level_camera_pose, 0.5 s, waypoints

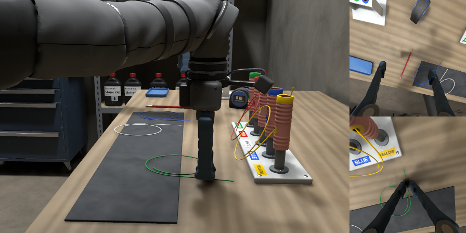R 54 248 558, 0 100 -1, -15 -1 -99, 11. L 30 135 1101, 0 100 0, 7 0 -100, 124. Camera 270, 0 26 97, 100 0 0
R514562390500600499485499401011 L507534525500600500507500400124

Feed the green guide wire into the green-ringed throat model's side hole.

R510565390500600499486499401011
